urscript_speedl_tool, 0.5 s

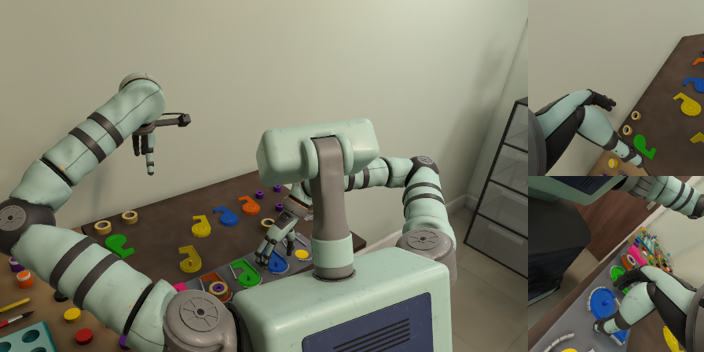R 70 655 771, 0 100 0, -78 0 -62, 65, tips 13 1 104, 18 76 105, 4 79 105. L -234 436 817, 0 100 0, 43 0 -90, 81, tips 13 10 103, 18 -89 104, 3 -90 105. Base. Camera 689, 3 49 87, 100 -6 0

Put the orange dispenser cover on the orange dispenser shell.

speedl(in_tool([-0.082, -0.036, -0.061, 0.00, 0.00, 0.02]), a=5) # right
rq_move(63) # right
set_thumb([0.000, 0.000, 0.000]) # right
set_index([0.000, 0.000, 0.000]) # right
set_middle([0.000, -0.004, 0.000]) # right
speedl(in_tool([0.000, 0.000, 0.000, 0.00, 0.00, 0.00]), a=5) # left
rq_move(0) # left
set_thumb([0.000, 0.000, 0.000]) # left
set_index([0.000, 0.000, 0.000]) # left
set_middle([0.000, 0.000, 0.000]) # left
set_base([0.000, 0.000, 0.000])
